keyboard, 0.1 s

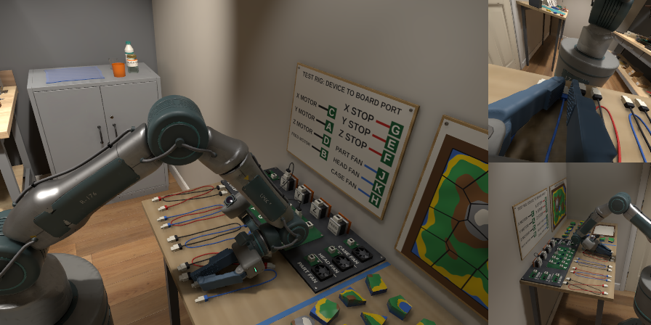R -80 609 526, -86 35 -37, -39 0 92, 10. Base. Camera 628, 2 49 87, 100 -5 0

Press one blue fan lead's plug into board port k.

> d1 r6 l1 x10
